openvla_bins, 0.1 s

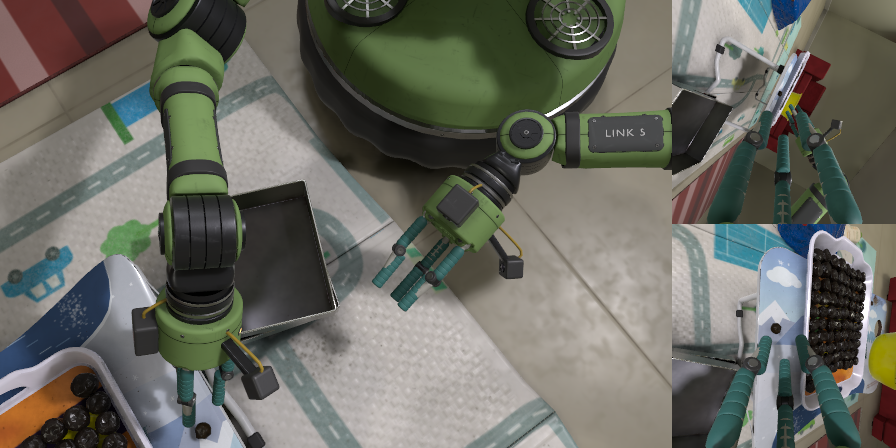R -154 194 639, -15 82 56, -17 53 -83, 33. L 72 78 684, -65 76 3, 47 44 -76, 33. Camera 1009, 1 -29 -96

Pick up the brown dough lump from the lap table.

128 128 128 128 128 128 83 128 128 128 128 128 128 82
